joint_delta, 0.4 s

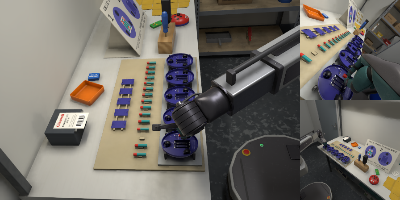R joints -35 84 120 -31 -106 123, 552 235 82, 0 0 -100, 0 -100 0, 0, tips 15 38 122, 17 58 121, 6 32 75, -8 29 68, -17 31 60. Torso joints 689. Base. Camera 546 790 778, 13 -71 -69, -99 -8 -10

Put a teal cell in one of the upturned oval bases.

R488473531458465531500t501507498i500495498m500500500r500500499l501500501 B500500500
